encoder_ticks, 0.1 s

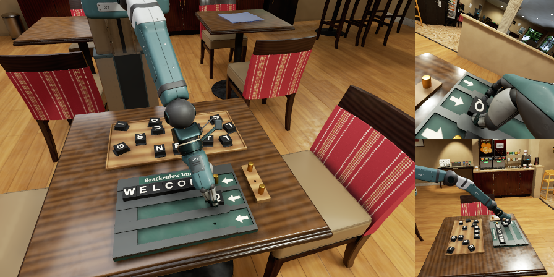R joints -10 96 39 5 28, 784 156 792, 5 29 -95, 98 -21 -1, 21, tips 16 22 124, 15 71 125, 6 44 64. Torso joints 805. Camera 1182 -1 1328, -74 25 -62, 32 95 1
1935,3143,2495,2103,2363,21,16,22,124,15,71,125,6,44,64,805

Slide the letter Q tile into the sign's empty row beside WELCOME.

1935,3142,2494,2104,2363,5,16,26,124,15,67,124,6,44,64,805
